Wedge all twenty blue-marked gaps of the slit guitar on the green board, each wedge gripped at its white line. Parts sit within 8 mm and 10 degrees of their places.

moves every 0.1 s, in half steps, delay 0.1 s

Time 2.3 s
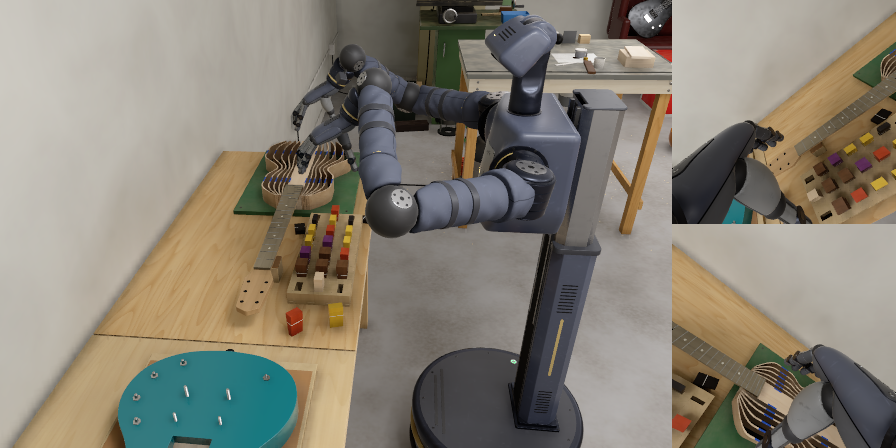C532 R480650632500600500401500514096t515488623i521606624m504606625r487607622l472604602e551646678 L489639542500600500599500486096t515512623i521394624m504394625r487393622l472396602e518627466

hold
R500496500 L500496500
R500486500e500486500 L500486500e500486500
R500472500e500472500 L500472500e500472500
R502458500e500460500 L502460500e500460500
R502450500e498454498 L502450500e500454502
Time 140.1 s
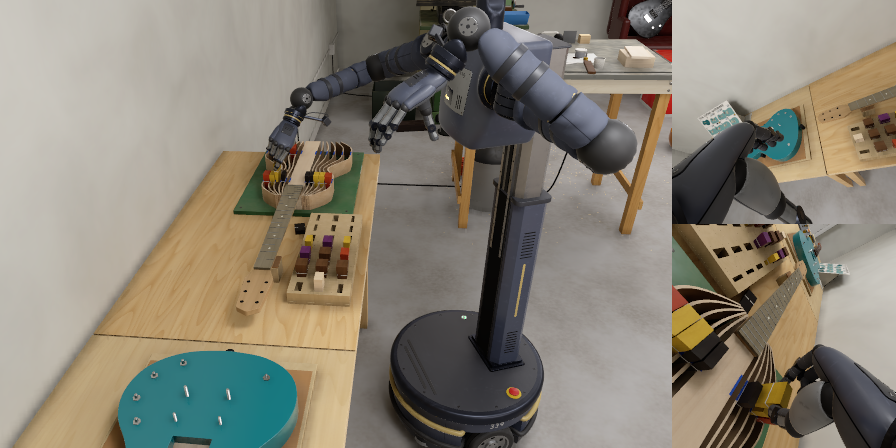C532 R445693659458591504487498401014t516527624i515568625m506545563r490543556l478542551e530635726 L527604496500600500597500522096t515512623i521394624m504394625r487393622l472396602e610600471

R501536506
R503532506
R503528506
R500518504
hold
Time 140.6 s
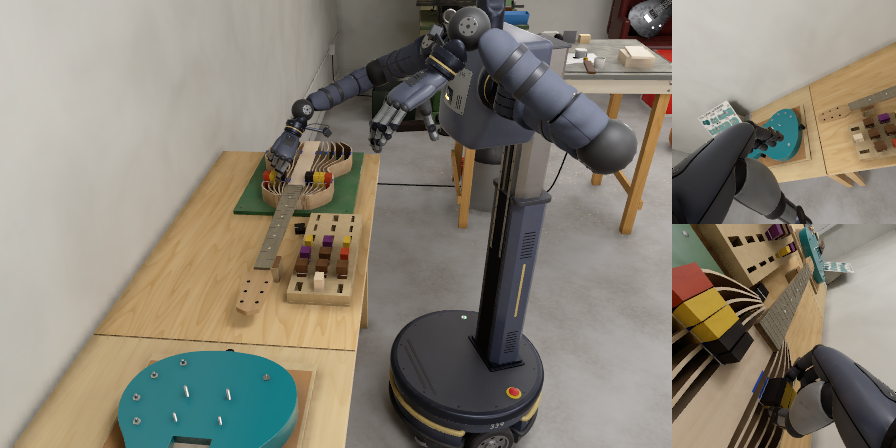C532 R446702660458591504487498401014t515527624i515568625m506545563r490543556l478542551e530639725 L527604496500600500597500522096t515512623i521394624m504394625r487393622l472396602e610600471

hold
hold
R500498502
R500494500
R500494500
hold
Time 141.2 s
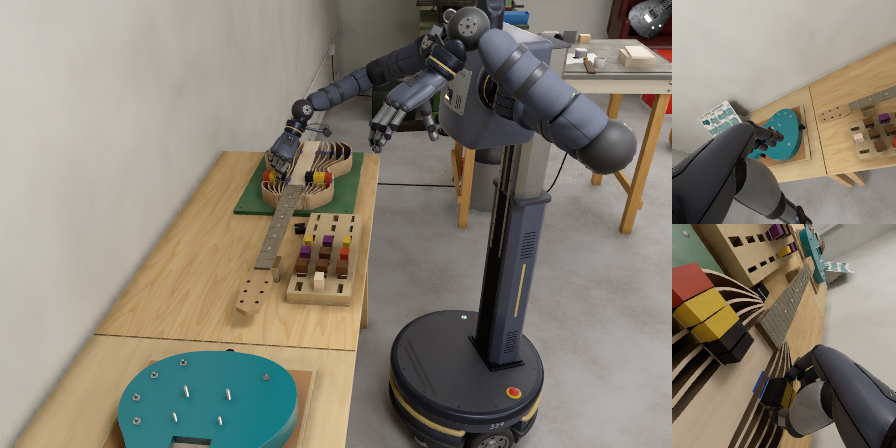C532 R446701660458591504487499401014t515527624i515568625m506545563r490543556l478542551e530639725 L527604496500600500597500522096t515512623i521394624m504394625r487393622l472396602e610600471

R500494500t502520494
hold
Rt501515496i502484496
R500498500t501505499i501495499
R500496500t500499500i500501500
R502468500t500498500i500502500
R504436496t500497500i500503500e498466516
R515424476t500496500i500504500
R531434450500500498500t500492500i500505500m500499505r500499502l501498502
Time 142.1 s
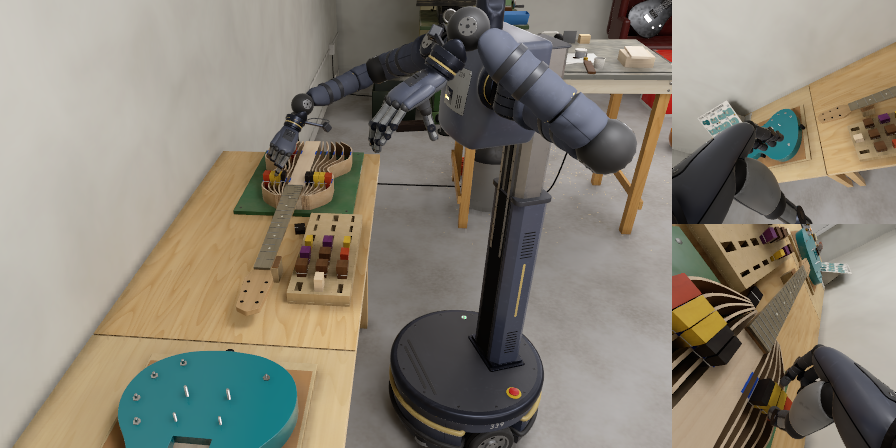C532 R446694659457590504487498401018t515525624i515571625m506545563r490543556l478542551e530635726 L527604496500600500597500522096t515512623i521394624m504394625r487393622l472396602e610600471

R544462425t500494500m500498507r500498506l500499503
R550490408i500502500m500498508r500499504l501498505
R555504399i500501500m500500506r500499503l500499503
R557508399t500504500i500496500m500501505r500499505l501499505
R557508401t500507499m500501502
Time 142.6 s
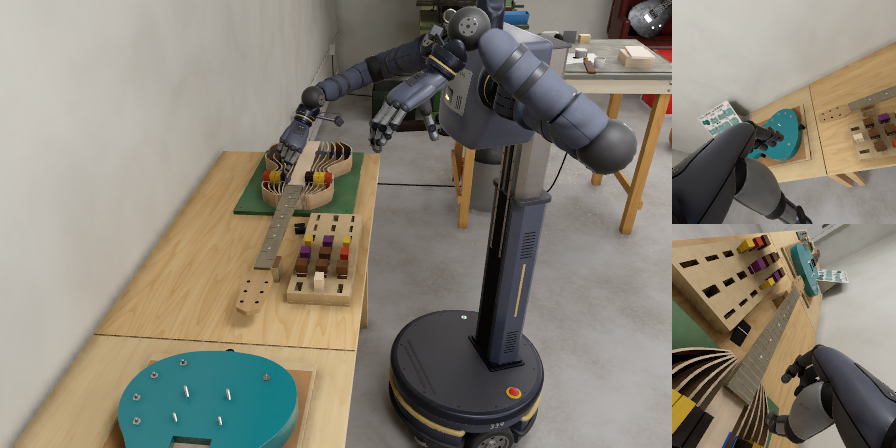C532 R456686642458591504487498401026t515518624i515576625m506542571r490541561l478540555e527637724 L527604496500600500597500522096t515512623i521394624m504394625r487393622l472396602e610600471

R555506401t500504500i500497500m500500501r500500504
R555506399502498500500t500506499i501494499r500500501
R557508399t501512498i502488498m500500497r500501498l500500498
R557506399t500499500i500500501m500500501r500500501l500499500
R557508401i499504501r500500501
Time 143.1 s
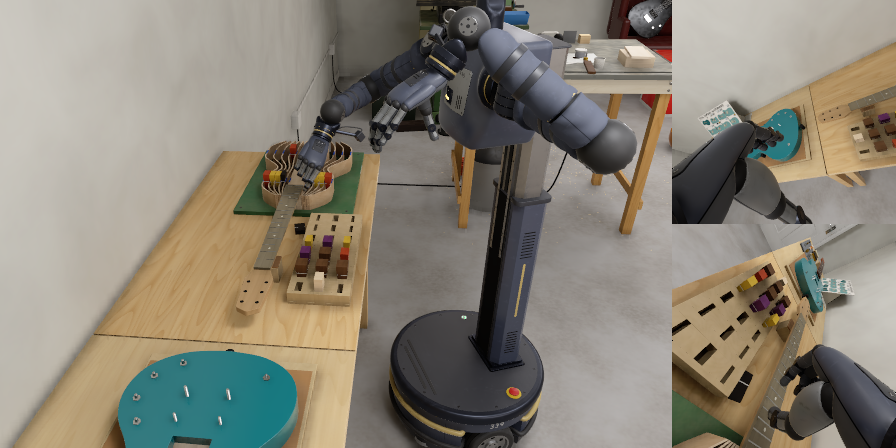C532 R472688613458591505488499401014t515527624i516568624m506543573r490540565l479539559e521650709 L527604496500600500597500522096t515512623i521394624m504394625r487393622l472396602e610600471

R555506401m500500502
R555506401t500496501l500500501
R555506401
R557508401
R558512403
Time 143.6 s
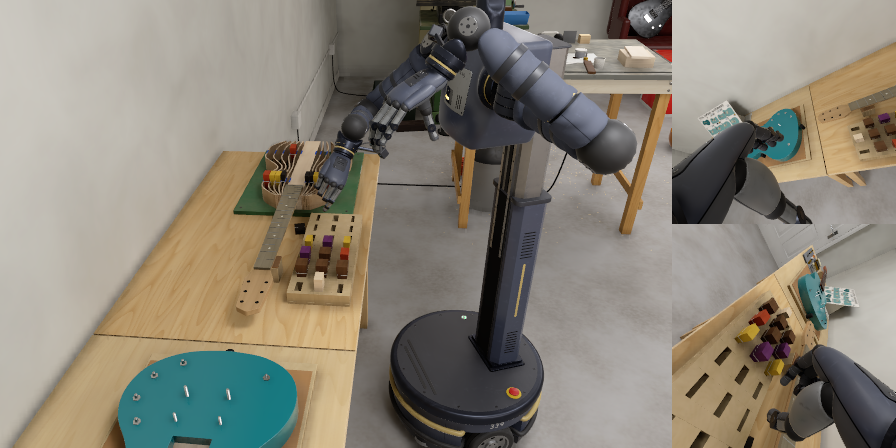C532 R487690586458591505488499401020t515522624i515571625m506543574r490540566l478539560e519663685 L527604496500600500597500522096t515512623i521394624m504394625r487393622l472396602e610600471

R552520408
R541536431
R525546457
R512534481500498500500
hold
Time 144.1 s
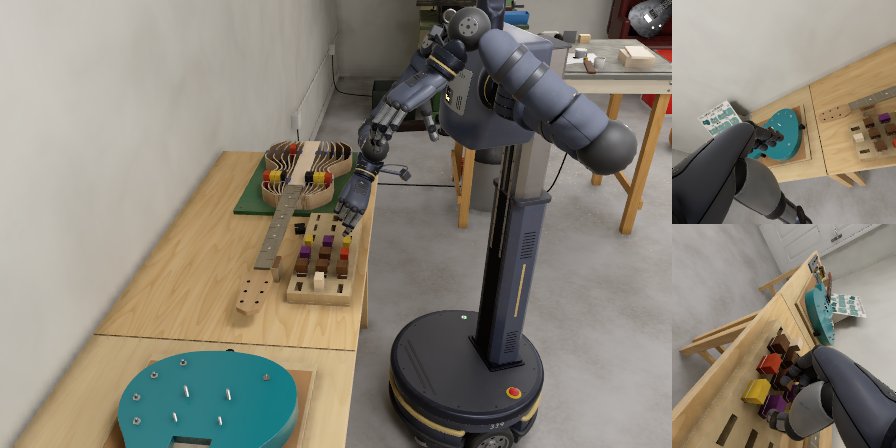C532 R499697566458591505488500401021t515522625i515571625m506543574r490540566l478539560e523670665 L527604496500600500597500522096t515512623i521394624m504394625r487393622l472396602e610600471

hold
hold
R498516500
R498530502
R498536502
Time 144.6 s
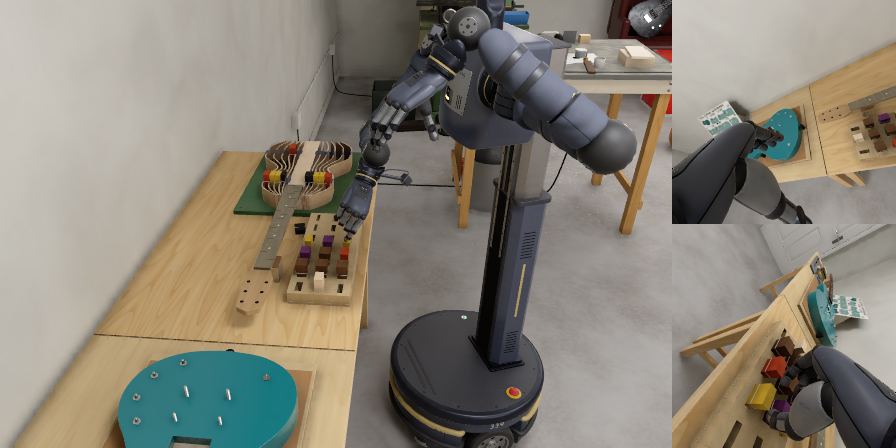C532 R500700565458591505488500401021t515522625i515571625m506543574r490540566l478539560e523671665 L527604496500600500597500522096t515512623i521394624m504394625r487393622l472396602e610600471

R500530500
R500518500
hold
hold
Rt500506500i500495500
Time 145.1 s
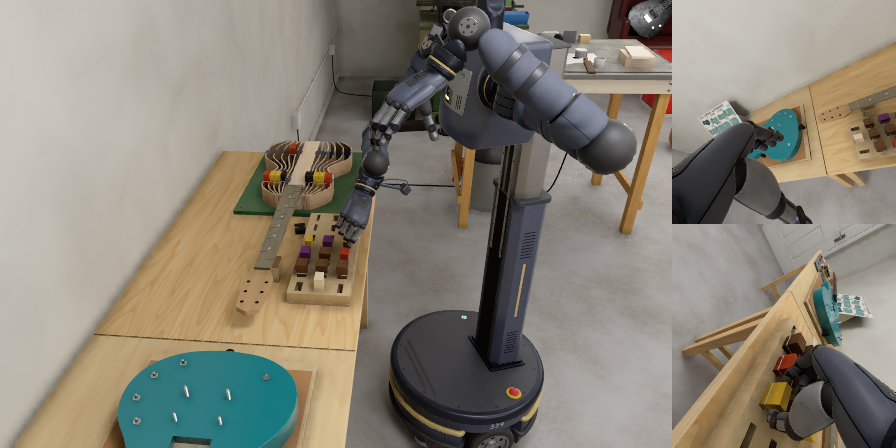C532 R500706565458591505488500401021t515522625i515571625m506543574r490540566l478539560e525672666 L527604496500600500597500522096t515512623i521394624m504394625r487393622l472396602e610600471

Rt500507500
Ri500495500
Rt500503499i500496499
Rt500509498i501490498m500500498r500500498l501501498
Rt501515496i502484496m500500497r500500497
Rt501517495i502484495m500500497l501500497
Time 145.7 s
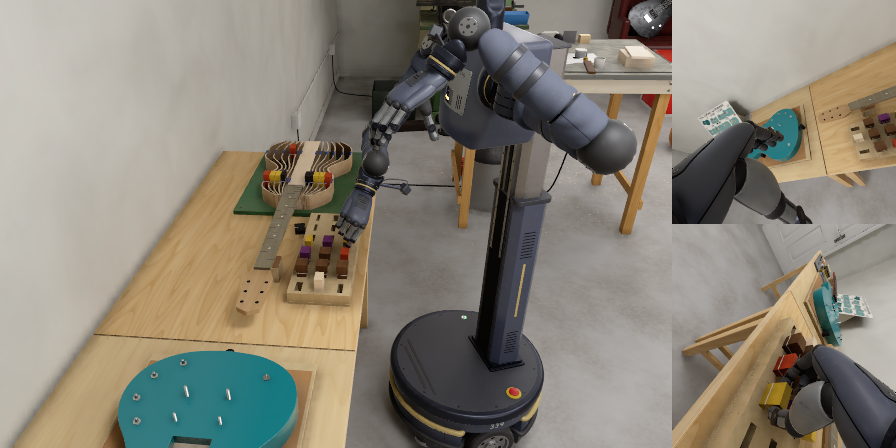C532 R500706565458591505488500401016t515525625i515569626m506543574r490540566l478539560e525672666 L527604496500600500597500522096t515512623i521394624m504394625r487393622l472396602e610600471

Rt502518495i503483495m500500497r500500497l501500497
R500496500m500500497r500500497
R500470500m500500497r500500497l500500498
R500436502m500500497r500500497l500500498
R501410506e469476491
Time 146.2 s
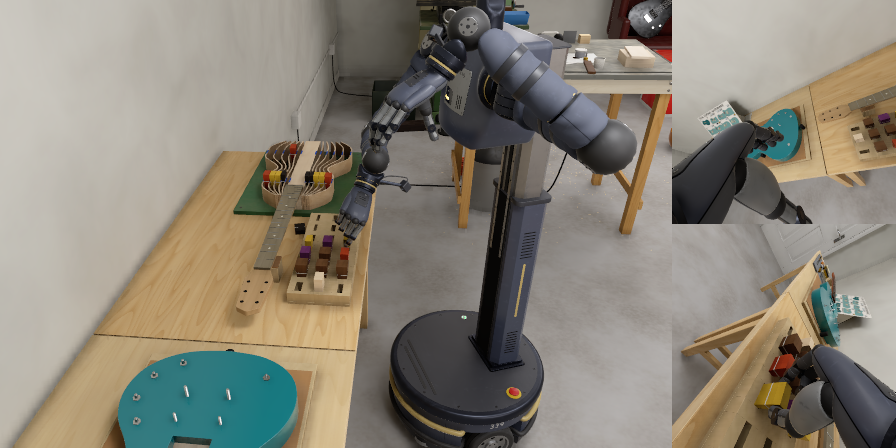C532 R500702565458591505488500401014t515526624i516568625m507543568r490540561l479539555e525671665 L527604496500600500597500522096t515512623i521394624m504394625r487393622l472396602e610600471

R498402516i501483495m500500497r500501497l500501498e464470498
R491422549
R485450582m500500497r500501498l500501498
R483478602
R484492610m500501498r500501498l500501499
